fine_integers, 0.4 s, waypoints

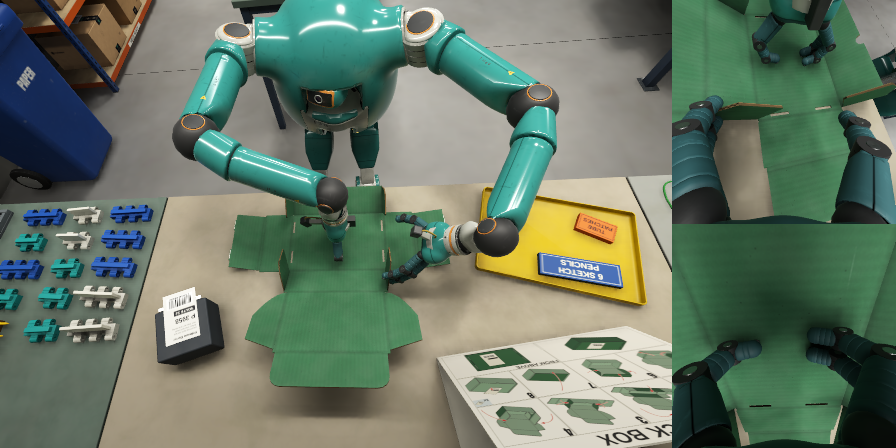R 516 11 2, -1 1 -100, -100 -1 1, 44, tips 0 -31 129, 12 30 130, -12 30 131. L 566 149 80, -23 -67 -71, -97 22 11, 126, tips 0 71 146, 12 -73 145, -12 -78 144. Base. Camera 863 71 785, -45 -8 -89, -1 100 -9
51570,1082,232,22280,-22128,-139,4416,0,-3113,12945,1152,3026,13042,-1151,3002,13052,56638,14872,8027,15454,-18582,5152,12610,0,7137,14557,1151,-7343,14541,-1152,-7767,14378,0,0,0

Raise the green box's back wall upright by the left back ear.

51345,935,-1279,22204,-22152,-19,5570,0,-3458,13144,1151,3691,13531,-1151,3878,13535,53052,15215,7847,13840,-18446,6543,11493,0,7103,14547,1152,-6543,14741,-1152,-6265,14873,-11,-11,0
